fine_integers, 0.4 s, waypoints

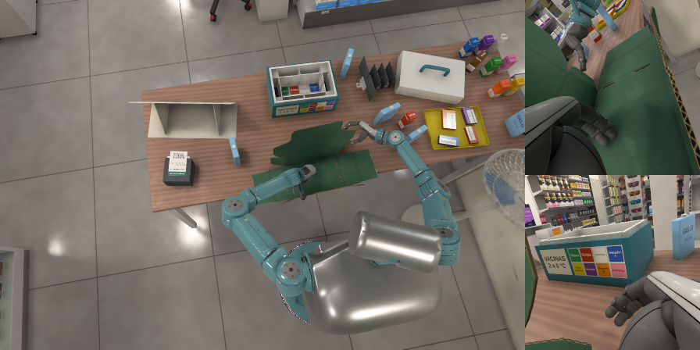R 622 -180 825, -3 79 -61, 100 6 3, 50, tips 15 14 125, 21 79 126, 4 79 126. L 469 48 797, 1 -1 -100, -53 85 -1, 70, tips 15 -2 124, 21 -87 125, 4 -86 125. Base. Camera 71 331 2278, 29 -6 -96, -19 -98 0
62211,-18035,82545,-16089,-17340,-8245,4983,1468,1420,12461,2140,7892,12552,398,7914,12567,46912,4780,79664,-8665,30170,-176,6969,1524,-171,12408,2105,-8656,12546,421,-8623,12481,0,0,0

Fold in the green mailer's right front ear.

61653,-16033,81402,-14873,-16105,-9540,4988,1477,1406,12462,2136,7901,12550,401,7920,12563,46690,5119,77858,-8677,30218,3,7107,1521,-674,12522,2102,-9253,12547,420,-9432,12581,3,-5,-1
